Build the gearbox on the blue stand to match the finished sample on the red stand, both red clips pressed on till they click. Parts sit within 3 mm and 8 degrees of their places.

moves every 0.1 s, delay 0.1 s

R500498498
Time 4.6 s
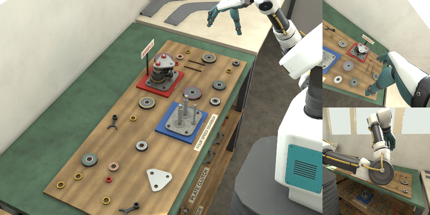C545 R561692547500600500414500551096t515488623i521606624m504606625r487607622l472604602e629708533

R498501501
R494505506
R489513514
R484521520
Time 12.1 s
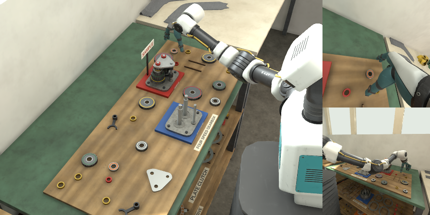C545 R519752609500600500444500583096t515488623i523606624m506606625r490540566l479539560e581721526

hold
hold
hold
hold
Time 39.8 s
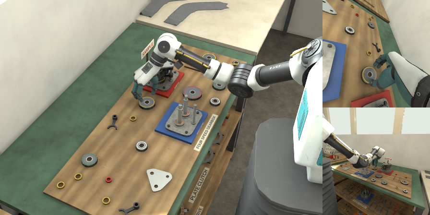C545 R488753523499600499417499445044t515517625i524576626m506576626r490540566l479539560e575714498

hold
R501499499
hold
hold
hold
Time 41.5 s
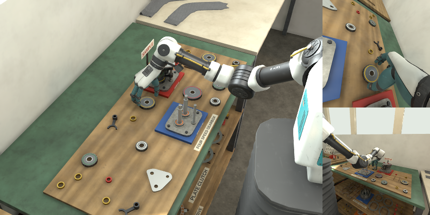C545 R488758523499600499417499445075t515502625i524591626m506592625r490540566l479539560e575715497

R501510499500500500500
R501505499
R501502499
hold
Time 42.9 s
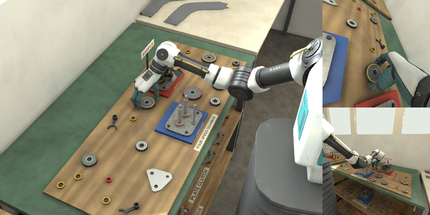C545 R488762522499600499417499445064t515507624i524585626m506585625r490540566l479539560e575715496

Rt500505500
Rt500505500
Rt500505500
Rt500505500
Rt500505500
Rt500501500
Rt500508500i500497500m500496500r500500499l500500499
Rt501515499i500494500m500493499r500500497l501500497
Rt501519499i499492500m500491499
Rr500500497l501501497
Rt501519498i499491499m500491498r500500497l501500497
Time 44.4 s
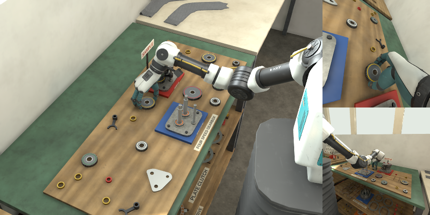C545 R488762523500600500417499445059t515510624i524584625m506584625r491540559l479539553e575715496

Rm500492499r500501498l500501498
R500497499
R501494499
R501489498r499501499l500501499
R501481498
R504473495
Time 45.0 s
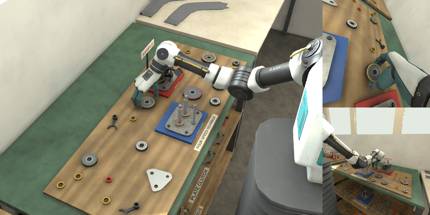C545 R489760522499600499417499445059t515510624i524584625m506584625r490541557l478541551e575715497

R511465489m500491499r500501499l500501499
R519461480
R527458472
R531458467
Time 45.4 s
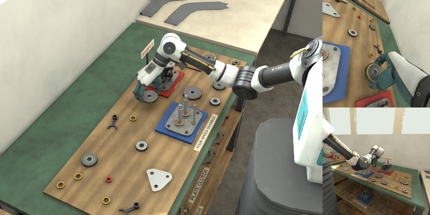C545 R494747517499600500417499445059t515510624i524584625m506584625r490542556l478542551e584718500

R534457465499500500500
R534460464
R536464463
R534476464
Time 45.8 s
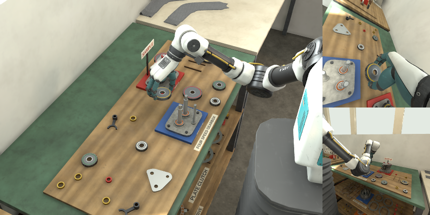C545 R507731503498600500416498445059t515510624i524584625m506584625r490542556l478542550e597719505

R530492468
R523504475
R514508484
R507505491
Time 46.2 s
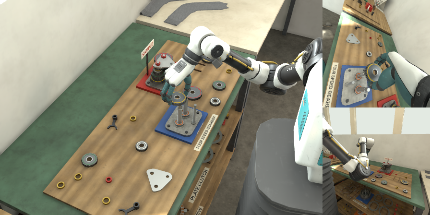C545 R518729492498600499416498445059t515510624i524584625m506584625r490542556l478542550e607720505

hold
hold
R500498499
hold
hold
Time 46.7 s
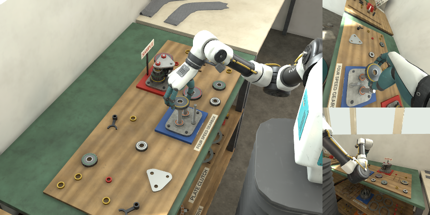C545 R519730490499600499416498445059t515510624i524584625m506584625r490542556l478542550e608721505

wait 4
R500499498
hold
hold
R500497499
hold
hold
R501503498501500500500
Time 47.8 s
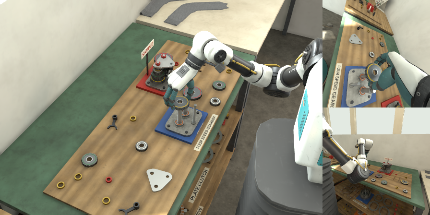C545 R519730490499600499416498445059t515510624i524584625m506584625r490542556l478542550e608721504

R501508498502500500500
R501511498
R501511499
R501511499
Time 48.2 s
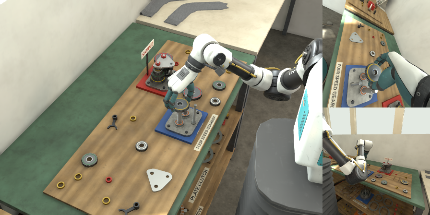C545 R519734490499600500417499445059t515510624i524584625m506584625r490542556l478542550e609724501

R501513499
R500519499
R500526498
R500530499
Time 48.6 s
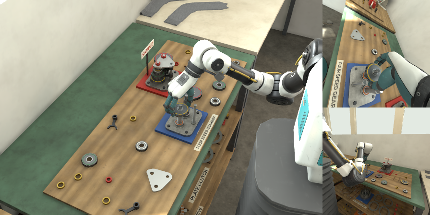C545 R519742490499600500416499445059t515510624i524584625m506584625r490542556l478542550e611727496

R500529499
R500520499
R500511499
R500503499
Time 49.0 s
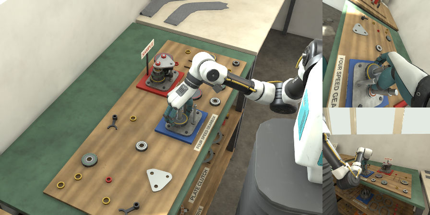C545 R519753490499600500417499445059t515510624i524584625m506584625r490542556l478542550e612730491

Rt499519498m500491498r500501500
hold
hold
Rt500509499i500496500m500495499
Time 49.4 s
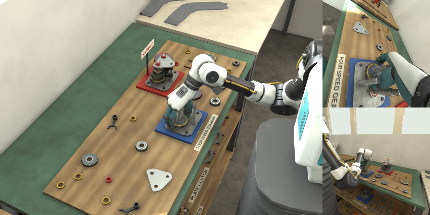C545 R519754490499600500416499445059t515510624i524584625m506584625r490543556l478542550e612730491

R500498499t501500500i499500500m500500501r500499500
Rt500498500i500502500m500502500
Rt500496500i500504500m500504500
Rt500495500i500505500m500505500r500499502l500499501
Ri500503500r500497503l501498505
Rt500498500r500499506l500499504
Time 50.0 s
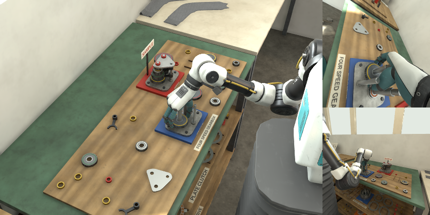C545 R519754490499600500416499445070t515505624i524589625m506589626r490541557l478541551e612730491

Rr500499504l501498504
R500495499t500501500m500500499r500500503l500499504
R500487499r500500502l501499504
R500475499r500500502
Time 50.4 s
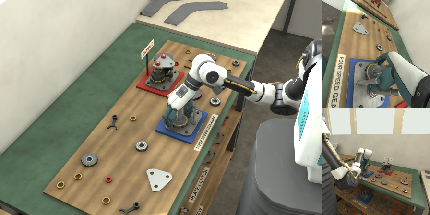C545 R519753490499600500416499445071t515504624i524589625m506590625r490540562l478539557e612729492

R500463498r500500502
R500451498r500500502l500500501
R498441497500499500500
R489449492500498500500r500500502
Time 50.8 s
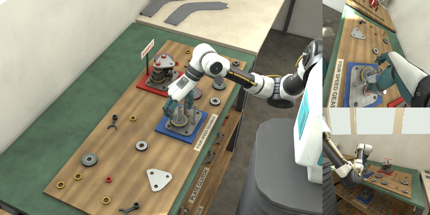C545 R519737490499600501417499445070t515504624i524589625m506590625r490540565l479539559e608724501

R476471483500497500500
R467491475500495499500
R462507471500494499500
R460523471500494499500
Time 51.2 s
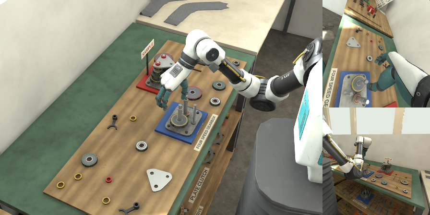C545 R509727484499600500420499441070t515504624i524589625m506590625r490540566l479539560e585728483

R461537471500494500500
R462543472501494500500
R466543475501495500500
R472536479501496501500
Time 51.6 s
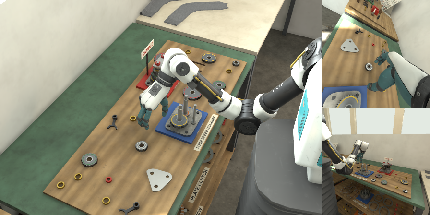C545 R493742472500600500425500434070t515504624i524589625m506590625r490540566l479539560e573728463

R480527485501497501500
R487517490
R493509494500499501500
R498503497
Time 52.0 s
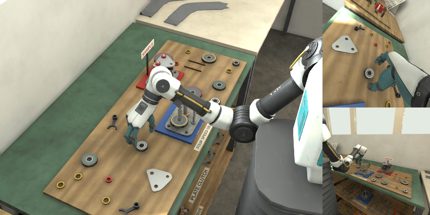C545 R485752467500600500428500431070t515504624i524589625m506590625r490540566l479539560e570727458

R500500499
hold
hold
hold
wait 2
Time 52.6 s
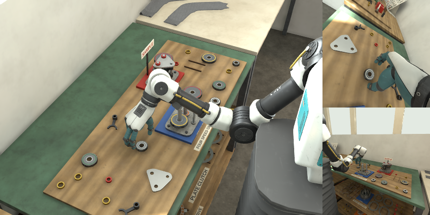C545 R484753467499600500428500431070t515504624i524589625m506590625r490540566l479539560e570727458

R501498500
hold
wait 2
R501502499t500505500i500495500m500495500
R501507499501501500500
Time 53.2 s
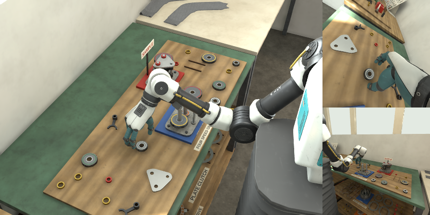C545 R484753467499600500428499431068t515505624i524588625m506589625r490540566l479539560e570727458

R501513499t500505500i500495500m500495500
R501515498t500504500i500495500m500495500
R501514499t500504500m500495500
R501510499500500500500t500504500m500498500r500500499
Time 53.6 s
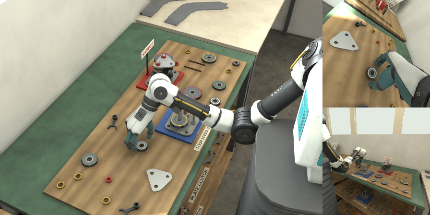C545 R484759467500600501427500431055t515511624i524581625m506582625r490540566l479539560e572728458

R501505499t500502500m500499500
R501503499t500505500i500496500m500497500l500500499
R500500499t499500500i500499500m500499500l501500500
Rt500499500l500500501
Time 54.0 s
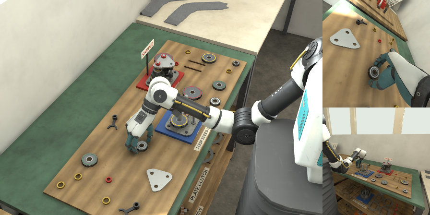C545 R485762467500600500427500431049t515515624i524578625m506579625r490540566l479539559e572728458

Rt500498500i500502500r500500501l500500501
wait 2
Rt500505500i500495500m500496500
hold
Rt500505500i500495500m500496500
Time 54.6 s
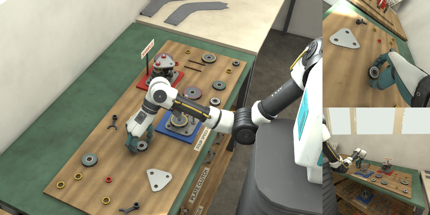C545 R484761467500600500427500431045t515517624i524576625m506577625r490540566l479539560e572728458

Rt500504500i500495500m500496500
Rt500504500i500495500m500496500
Rt500504500i500495500m500496500
Rt500501500i499500500m500496500
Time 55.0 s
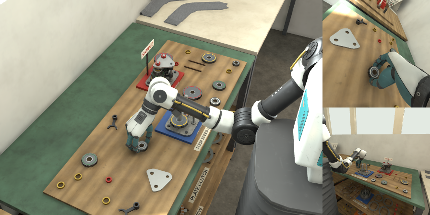C545 R484761467500600500427500431038t515520625i524573626m506572625r490540566l479539560e572728458

Rt500499500i500501500m500499501
Rt500506499i500496499m500499500r500500499l500500499
Rt501512498i500493499m500497499r500500497l501500497
Rm500496498
Ri499493499m500495498r500500497l501501497
Rr500500497l501500497
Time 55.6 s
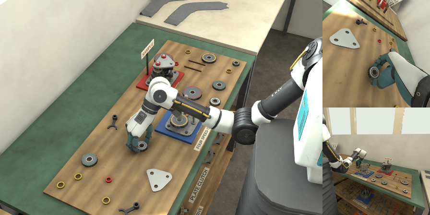C545 R484761467500600500427500431035t515522624i524572626m506571625r491540563l479539557e572728458

Rt501511498m500495499r500500497
Rt501512498r500500497l500500498
Ri499493499r500500497l500500498
Rl500500498
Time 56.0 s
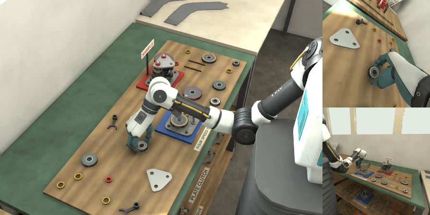C545 R484761467500600500427500431035t515522625i524572626m506571625r491540559l479539554e572728458

Ri499492498r499501498l500501498
Rt501513497m500494498
hold
Rr500501499l500501499
R501497499t501514497
R501494499r500501499l500501499
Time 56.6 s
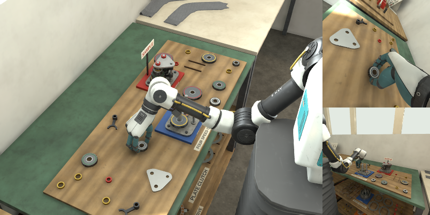C545 R484761467500600500427500431035t515522624i524571625m506571625r490541557l479541552e572728458

R501488499i499492498r500501499
R501480499t501515497r500502499
R505474503500503500500
R512468510500509500500
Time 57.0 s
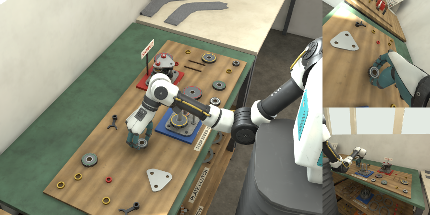C545 R485755467500600500426500432035t515522624i524571625m506571625r490543556l478542551e572728458

R522464519500515500500
R530460525500519500500
R534459528500522499500
R535458529500523499500
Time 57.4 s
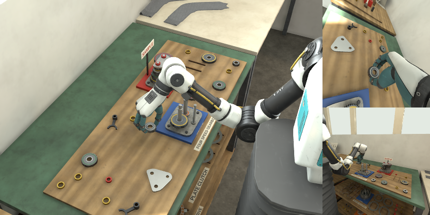C545 R496740477500600500412500453035t515522624i524571625m506571625r490543556l478542551e579731464

R535460530500523499500
R536463531500524500500
R537473533500526500500
R539487534500527499500
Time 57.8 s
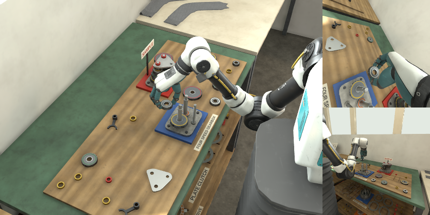C545 R511726490499600500401499486035t515522624i524571625m506571625r490543556l478542551e590731480

R538499532499525499500
R532506526500521500500
R522508518500515500500
R514508510500509500500
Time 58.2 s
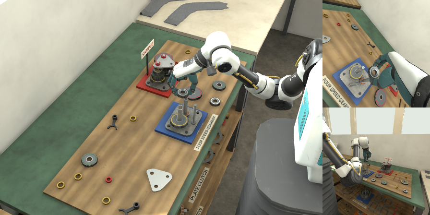C545 R524728501500600500401500516035t515522624i524571625m506571625r490543556l478542551e612726498

R506505504500505500500
R502502501
Rt503515497i498491499
hold
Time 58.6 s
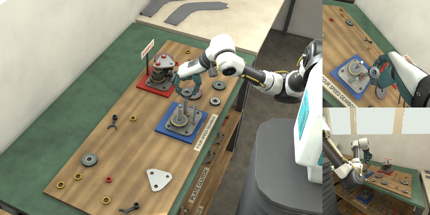C545 R526730503500600500402500520035t515522624i524571625m506571625r490543556l478542551e617724500

hold
hold
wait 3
Rt500515497i499491498
R499499498
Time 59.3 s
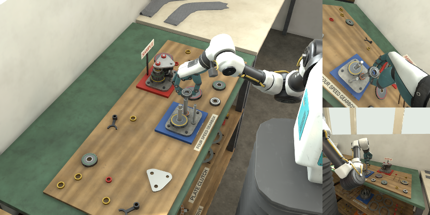C545 R526730503500600500402500520035t516522624i524571626m506571625r490543556l478542551e617724500

hold
hold
hold
R499504499499500500500
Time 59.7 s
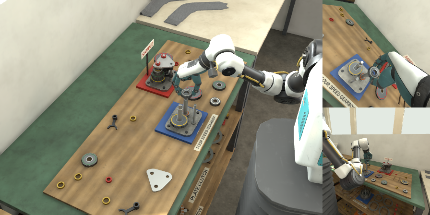C545 R525730503500600500402500520035t515522624i524571626m506571625r490543556l478542551e616725499

R499509499498500500500
R499513499498500501500
R500512498
R500512498
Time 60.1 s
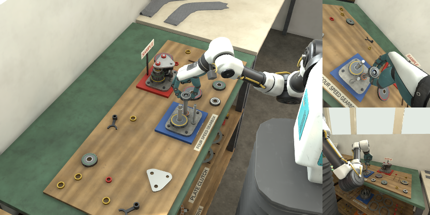C545 R525735503499600497402500520035t515522624i524571626m506571625r490543556l478542551e619725498

R500514498
R500521499
R499527499
R500531499
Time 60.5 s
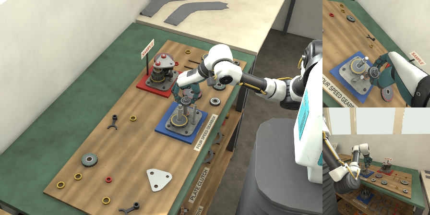C545 R525743503499600497402500520035t515522624i524571626m506571625r490543556l478542551e622729493

R500530498
R500521498
R499511499
hold
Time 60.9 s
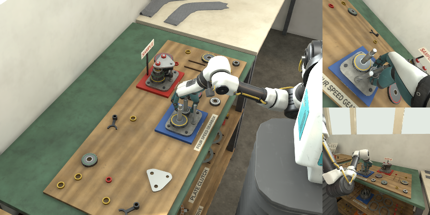C545 R525753503499600497402500520035t514522624i524571626m506571625r490543556l478542551e624731487

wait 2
R500499499t501508499i499496499m500497500
Rt500499500i500499500m500499500
Rt500498500i500502500m500502500
Rt500496500i500504500m500504500
Rt500495500i500507500m500507500r500499502l500499501
